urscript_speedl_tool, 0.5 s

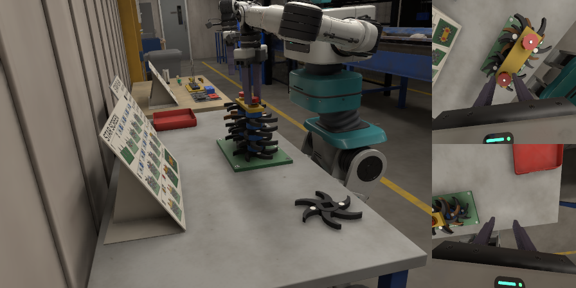R 51 219 1476, 0 100 0, 9 0 100, 52. L 102 259 1103, 0 100 0, 61 0 79, 47. Base. Camera 1272, -3 35 94, 100 8 0

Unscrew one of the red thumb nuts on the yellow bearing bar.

speedl(in_tool([0.000, 0.000, 0.000, 0.00, 0.00, 0.00]), a=5) # right
rq_move(152) # right
speedl(in_tool([0.001, 0.000, -0.001, -0.01, 0.00, 0.27]), a=5) # left
rq_move(255) # left
set_base([0.000, 0.000, 0.000])
